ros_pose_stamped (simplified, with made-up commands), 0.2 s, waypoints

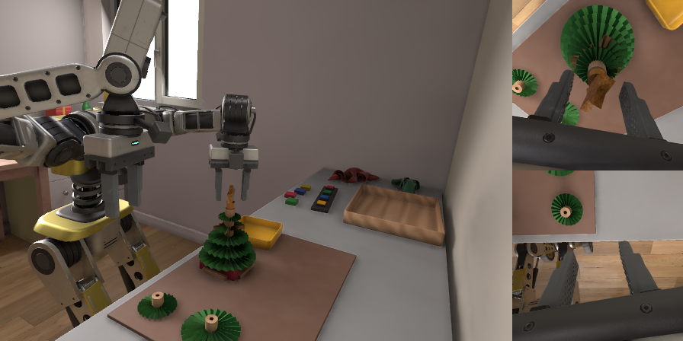R 348 -359 259, 0 0 -100, 0 -100 0, 46. L 438 -82 202, 0 0 -100, 88 48 0, 51. Base. Camera 688 -790 471, -25 93 -26, 96 28 7
right_pose: {position: {x: 0.3477, y: -0.3585, z: 0.2590}, orientation: {x: 1.000, y: 0.000, z: 0.000, w: 0.000}}
right_gripper: {position: 0.0461}
left_pose: {position: {x: 0.4382, y: -0.0818, z: 0.2025}, orientation: {x: 0.509, y: 0.861, z: -0.002, w: 0.000}}
left_gripper: {position: 0.0510}
base: {forward: 0.0000, left: 0.0000, turn_left: 0.000}

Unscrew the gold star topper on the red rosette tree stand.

left_gripper: {position: 0.0110}
